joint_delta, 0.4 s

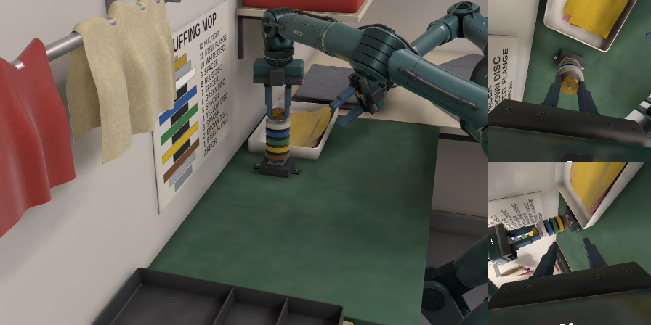R joints 104 69 -115 133 -135 21 -44, 448 -122 113, 59 66 -46, -31 -35 -89, 50. L joints 113 -4 -118 45 127 -88 140, 572 4 156, 0 0 -100, -99 -15 0, 30. Torso joints 276. Base. Camera 229 1330 700, 28 -85 -44, -95 -30 -1

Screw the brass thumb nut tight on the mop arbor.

L488505534500464488132470 B500500500
